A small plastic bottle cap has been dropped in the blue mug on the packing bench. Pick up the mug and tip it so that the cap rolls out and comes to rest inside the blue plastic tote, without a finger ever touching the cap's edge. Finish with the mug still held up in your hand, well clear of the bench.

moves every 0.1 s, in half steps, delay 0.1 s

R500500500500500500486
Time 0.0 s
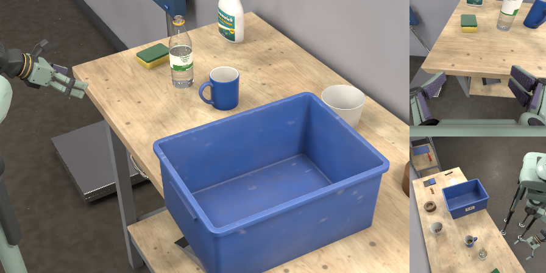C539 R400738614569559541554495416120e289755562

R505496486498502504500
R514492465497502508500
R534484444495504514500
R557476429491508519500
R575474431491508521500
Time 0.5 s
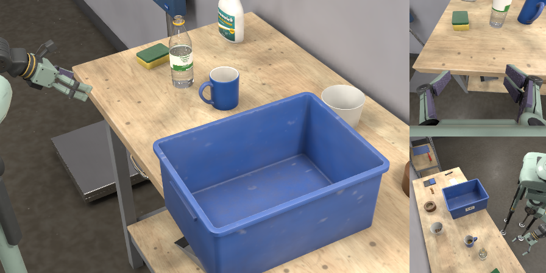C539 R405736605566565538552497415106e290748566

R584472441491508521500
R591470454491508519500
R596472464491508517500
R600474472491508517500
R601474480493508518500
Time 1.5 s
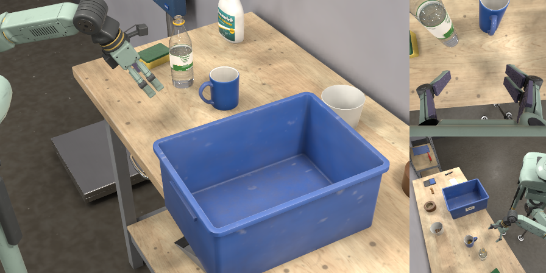C539 R460721588542589519541500409106e351696596

R607482513498502506500e613476495
R605486519500502504500
R603490525500502502500
R594496528
R584502531
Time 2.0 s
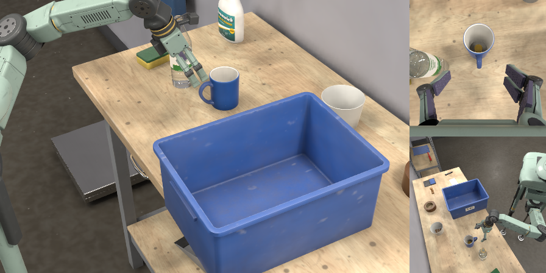C539 R488717593538591516539500408106e380692593

R562506528
R541510525
R521510519
hold
hold
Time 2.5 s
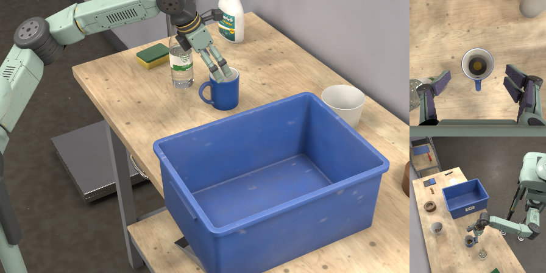C539 R498719597538591517540500408106e389693590

hold
hold
hold
R508520504
R516542507
R523560509
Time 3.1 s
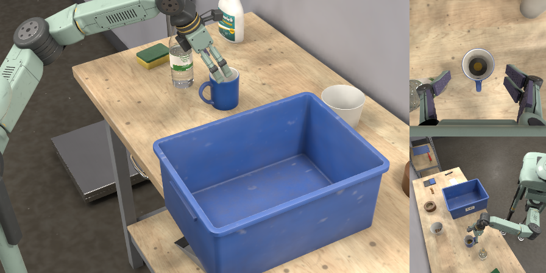C539 R498720598539591517540500408106e389694591

R525564510500500500485
R522552507
R514534505500500500460
R508518504500500498460
R504508502500500498460
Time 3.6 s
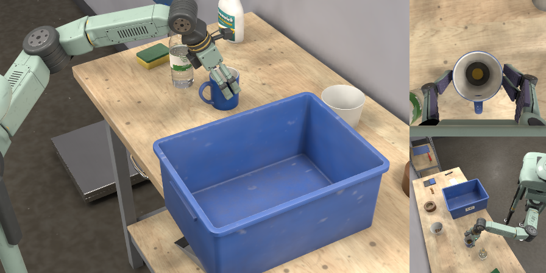C539 R504734600538591517540500408095e392700592

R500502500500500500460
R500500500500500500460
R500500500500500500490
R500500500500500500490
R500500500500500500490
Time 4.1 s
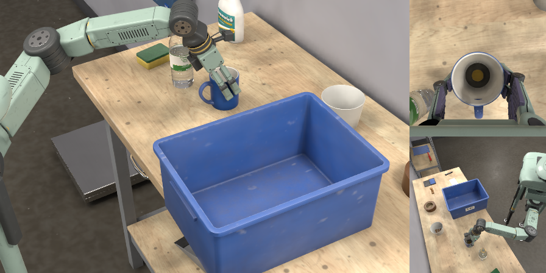C539 R504735600539590517540500408076e392701592

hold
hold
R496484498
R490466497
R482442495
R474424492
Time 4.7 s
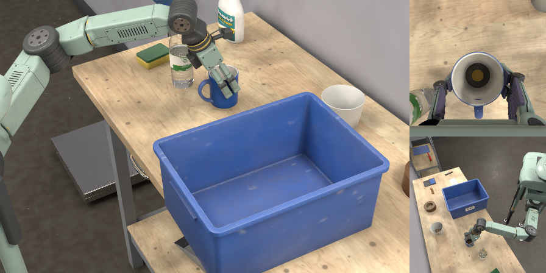C539 R503731600539590517540500408077e391698591

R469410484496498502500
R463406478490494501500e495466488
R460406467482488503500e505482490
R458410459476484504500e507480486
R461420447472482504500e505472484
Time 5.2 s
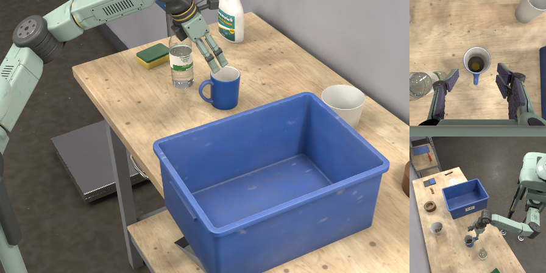C539 R493706594538592510545491411075e389689589

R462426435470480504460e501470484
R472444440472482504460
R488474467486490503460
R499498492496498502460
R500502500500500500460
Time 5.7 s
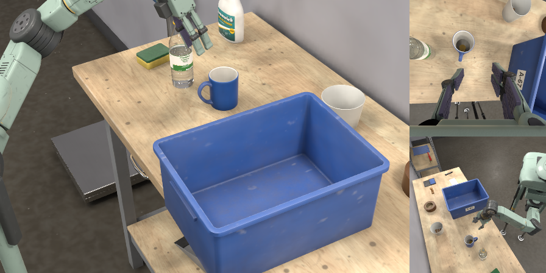C539 R486692582535594497557476421054e389685586

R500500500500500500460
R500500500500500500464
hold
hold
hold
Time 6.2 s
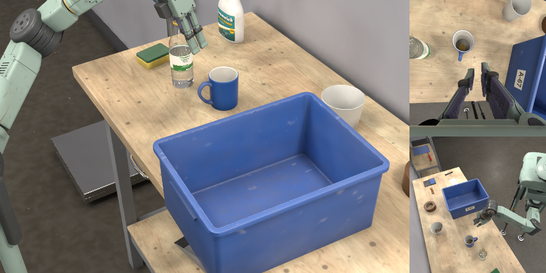C539 R486692582535594497557476421009e389685586

hold
R505512508504506500540
R509526517508512499540
R514540527512520497540
R518546535516524497540
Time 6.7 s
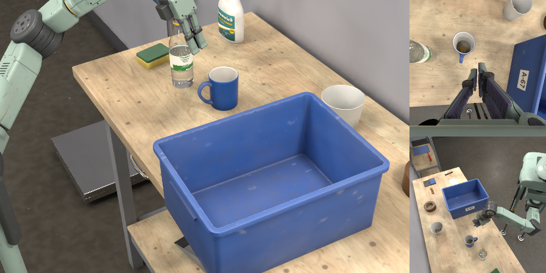C539 R487695583535594498553478418005e389686587

R520550537516526495540
R520550535516526495540
R518552537516526497540
R520550535516526497540
R518546531516522497540
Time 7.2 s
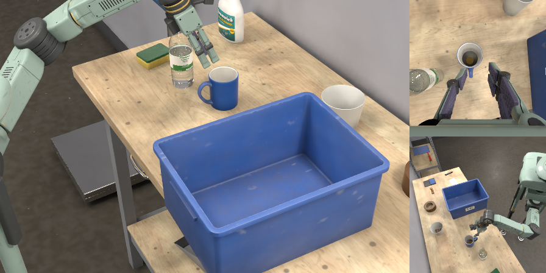C539 R492708593538592503531490406049e389694591

R515538523514518497540
R511528515508514497539
R507520508506510498500
R504510504
hold
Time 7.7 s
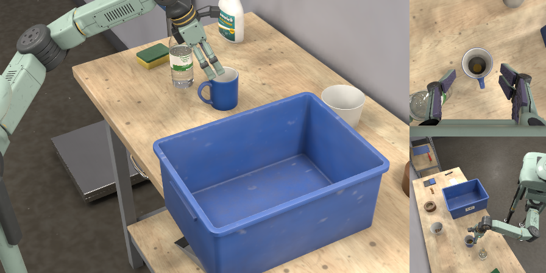C539 R496718598541591506515500401098e389700593

hold
R500500500
R502504500
R510520501
R520540503
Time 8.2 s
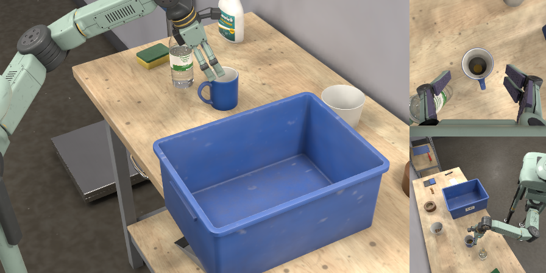C539 R497718598541591506515500401106e389700593

R528560506
R530568504500500498485
R526554504
R516534503500500500460
R508518501500500500460
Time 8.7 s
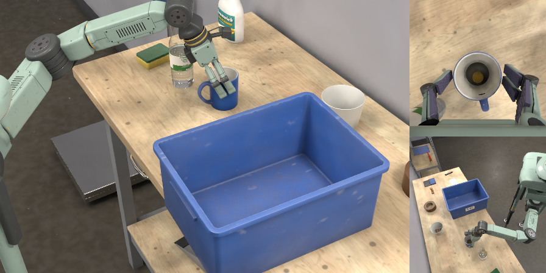C539 R503733600542591506515500401097e392706594

R504510500500500500460
R502504500500500500460
R502502500500500500460
R502502500500500500490
R502502500500500500490
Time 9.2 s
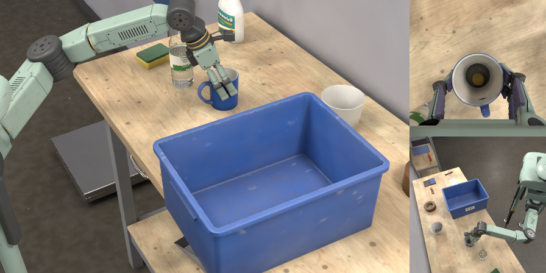C539 R504734600542591506515500401078e393708594

R500502500500500500490
hold
hold
R496486498
R490468497
R482442495
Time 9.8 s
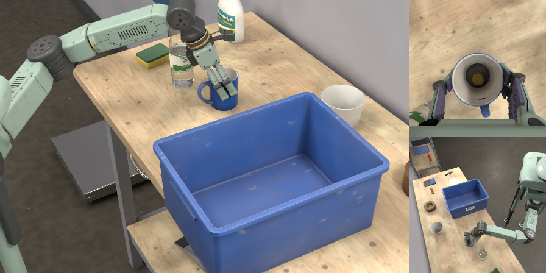C539 R504733599541591506515500401078e392706594

R476422492e494470494
R469408486496498500500e493462492
R463400478492494501500
R460402467484488505500
R461406455476482506500
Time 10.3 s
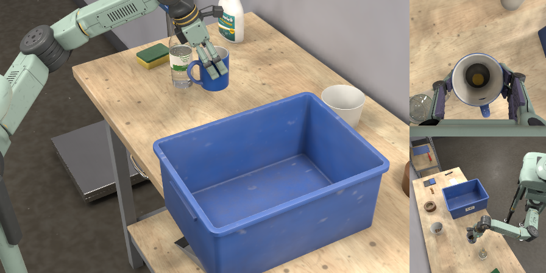C539 R497714597541591505517497402078e390698592

R463414446472478506500
R468422438472476506500
R474434428472478506500
R481442417469478508500
R486450409467476508500
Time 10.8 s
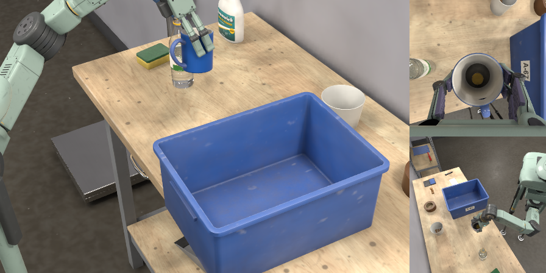C539 R487691580536592488538473412078e391686586

R494460405470478506500
R502470404470478506500
R508476400469478508500
R514482403470478506500e523502489
R520488403470478506500e525508492
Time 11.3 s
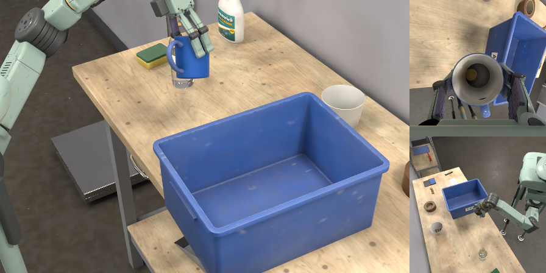C539 R487682554534589470558455432078e395683582

R526494407470478506500
R532496410470478506500e535518492
R536500412470478506500e542532495
R539504414468478506500e541528493
R541504414468478506500e533520490
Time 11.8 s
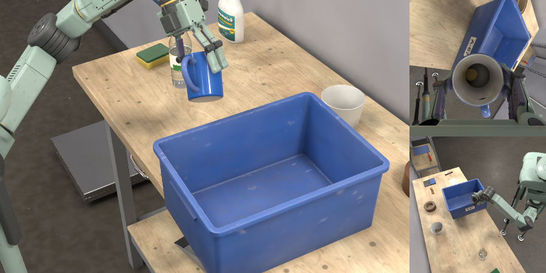C539 R494681529537581454572444460078e404688580

R543506417470476506500
R547506421470476506500
R549508427470478506500
R551510429470478504500
R553512429468476504500
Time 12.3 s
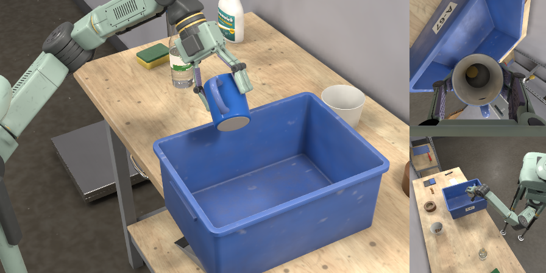C539 R505683510542570443581442489078e411690577

R552510435470478504500
R552510439470478506500
R552510441470476506500
R552512443470476504500
R553512447470476504500e527518484
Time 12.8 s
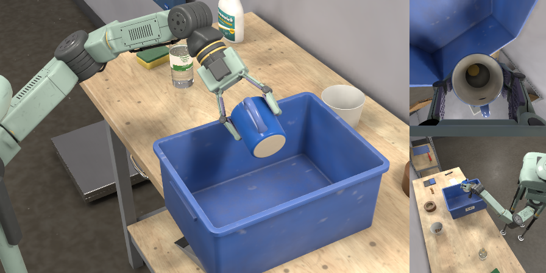C539 R520686490553555435583451526078e419694571

R551510453470478504500
R540508462476482504500
R525504478482486503500
R513500491490492499500
hold
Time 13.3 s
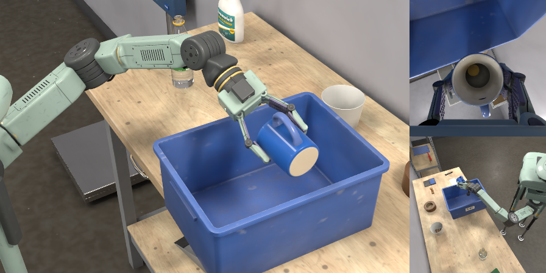C539 R530689480561544434579462548078e424696568

hold
hold
R500494504490498493500
R498490506481498487500
R495486510477500485500
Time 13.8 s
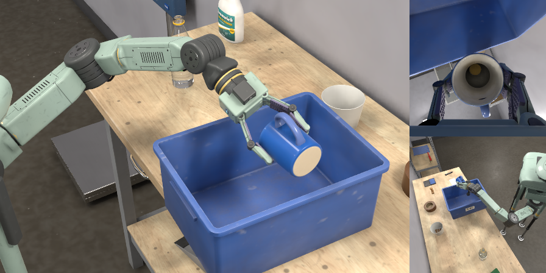C539 R531688480564538433577462552078e422699571

R494482508477500485500
R494482506479500487500
R494484506481500487500
R496484508483500489500
R498484506483500489500
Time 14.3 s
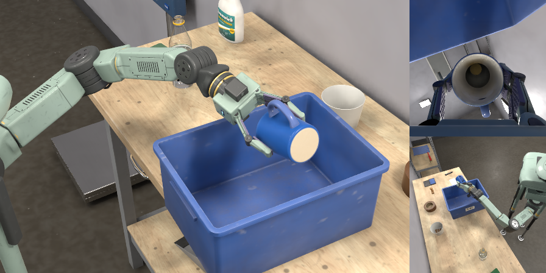C539 R529684482567516428572464559078e420708577

R496484506485500489500
R496484506485500489500
R496482506483502489500
R496482506483502489500
R496482508483500487500
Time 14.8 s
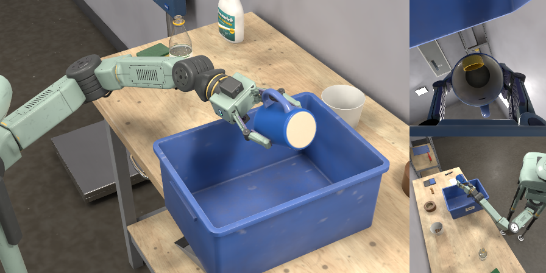C539 R528681483568500426569466563078e420715579

R496480506483500487500
R496482504483500489500
R496486504487500491500
R498492504492500496500
hold
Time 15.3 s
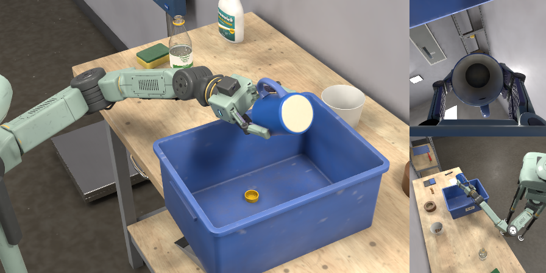C539 R527676485567483428566469568078e420723579

hold
hold
R498498500508504497500
R498498500516508493500
R496500500523510489500
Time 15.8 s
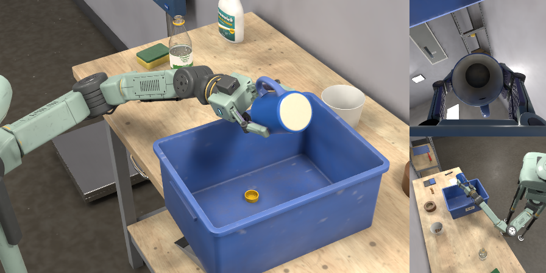C539 R527676485565484425567465566078e421726578

R492502499529514488500
R490500503533514486500
R490500505531514488500
R486500505533516488500
R484500505531516488500
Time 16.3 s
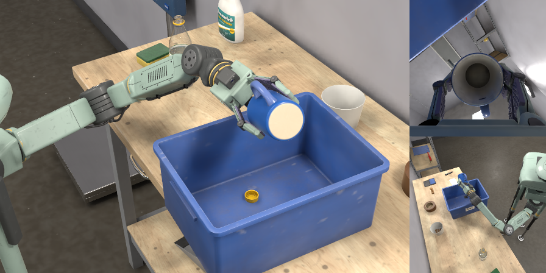C539 R525676486553499415569442544078e426729574

R481500509531514486500
R479502511533514486500e509472491
R477502511533514488500
R475500510531514488500
R471500512531514488500
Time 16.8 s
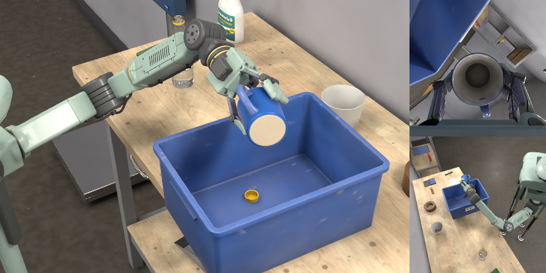C539 R519677488542520412564425513078e428721571

R469500516533514488500
R469502516531514488500
R467502516531516488500
R465502516533516488500
R465502518533514488500
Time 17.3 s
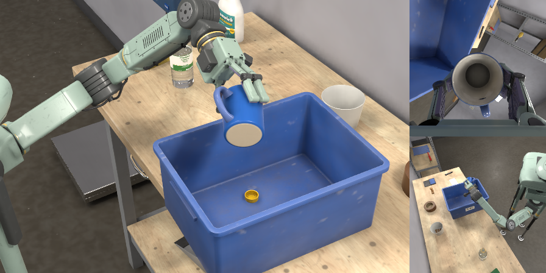C539 R511678493534542416554418481078e426712571

R463502520533514488500
R463502520531514488500
R463502520531516488500
R461502520533516490500
R461502520533514490500
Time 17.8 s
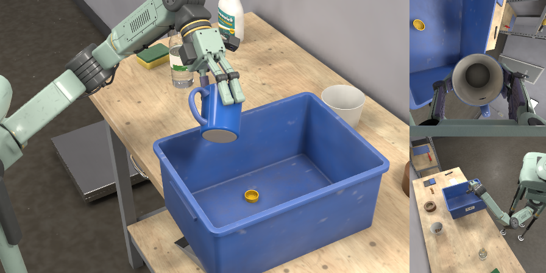C539 R501679498529562427539423450078e422702572

R461500520533514488500e486474501
R461500522533516488500
R461502520533516488500
R463502520531514488500
R465500520531514488500
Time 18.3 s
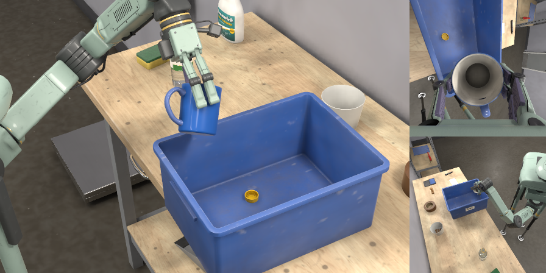C539 R490680504529579445522439424078e418694573

R467500520533516488500
R467500518533516488500
R469500516533514488500
R473500514533514488500
R477500513531514490500
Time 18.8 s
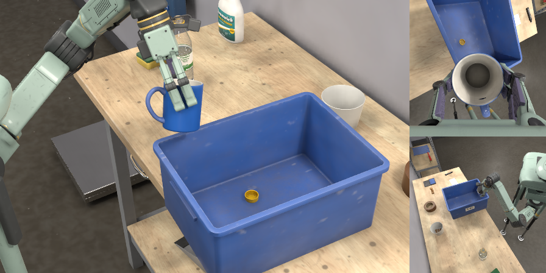C539 R482680509533588467505463407078e412687574

R479500513531516490500
R483500511533516488500e490482495
R487498509531514488500
R492498503527512490500
R496498502520508493500
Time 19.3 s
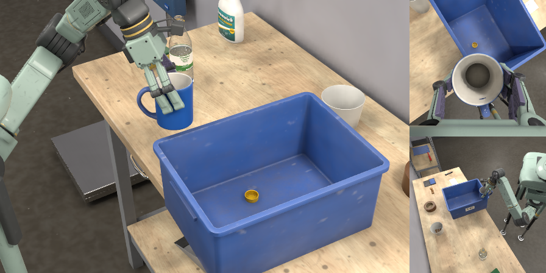C539 R477681512540591488489492401078e408682573

R500498502510504497500
R500498500
hold
hold
hold
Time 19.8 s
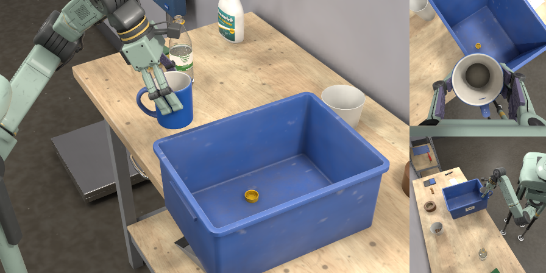C539 R477681512542590493486499401078e407680573

hold
hold
hold
hold
hold
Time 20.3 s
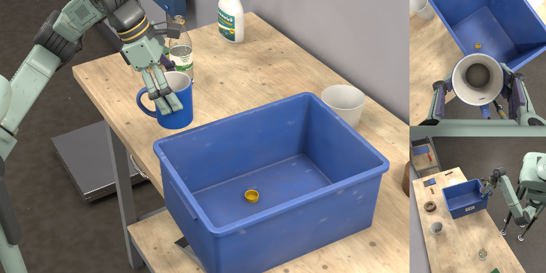C539 R477681512542590493486499401078e407680573

done
